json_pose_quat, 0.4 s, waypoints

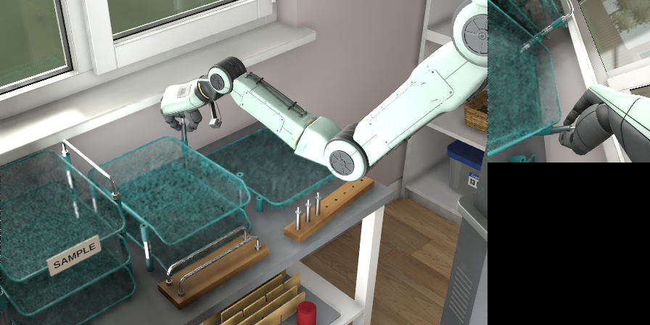R 694 408 174, 46 -14 -88, 46 88 10, 4, tips 20 38 148, 21 69 151, 8 53 80, -14 50 71. Base. Camera -743 680 1032, 79 -24 -56, -31 -95 -3
{"arm": {"position": [0.694, 0.408, 0.174], "rotation": [0.249, 0.242, 0.938, -0.009], "gripper": 0.004, "thumb": [0.020, 0.038, 0.148], "index": [0.021, 0.069, 0.151], "middle": [0.008, 0.053, 0.080], "ring": [-0.014, 0.050, 0.071]}, "base": [0.000, 0.000, 0.000]}

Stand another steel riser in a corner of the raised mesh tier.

{"arm": {"position": [0.693, 0.408, 0.176], "gripper": 0.008, "thumb": [0.020, 0.034, 0.148], "index": [0.021, 0.072, 0.151]}}
